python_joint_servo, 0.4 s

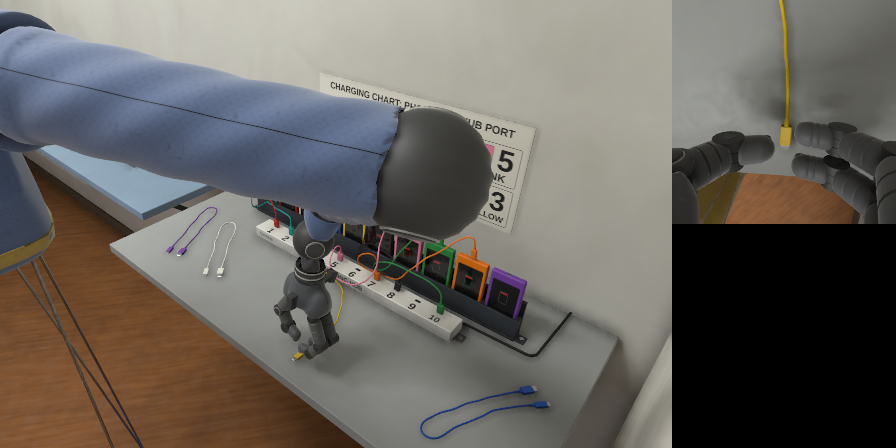R joints 83 61 -121 119 -59 -14 -130, 496 -368 885, -10 6 -99, 6 -100 -7, 15, tips 0 -20 159, 15 18 160, -15 18 160. Torso joints 914. Base. Camera 39 -950 1661, 58 61 -54, 73 -69 1
arm.servo_j([1.446, 1.070, -2.111, 2.084, -1.023, -0.248, -2.273])
arm.gripper.move(0.015)
arm.move_thumb(0.000, -0.020, 0.159)
arm.move_index(0.015, 0.018, 0.160)
arm.move_middle(-0.015, 0.018, 0.160)
torso.move(0.914)
base.move(0.000, 0.000, 0.000)

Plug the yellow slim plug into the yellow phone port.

arm.servo_j([1.425, 1.056, -2.124, 2.061, -0.987, -0.267, -2.277])
arm.move_index(0.015, 0.018, 0.159)
arm.move_middle(-0.015, 0.019, 0.161)
